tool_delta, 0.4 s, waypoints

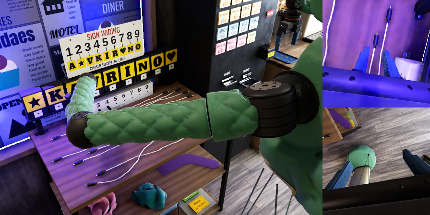R 595 562 1323, 0 100 0, 85 0 52, 110. L -435 851 1126, -35 91 -24, -57 0 82, 30. Base. Camera 928, -1 57 82, 100 2 0

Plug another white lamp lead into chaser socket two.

R501500500500500500500 L503497548501500499495 B500500500
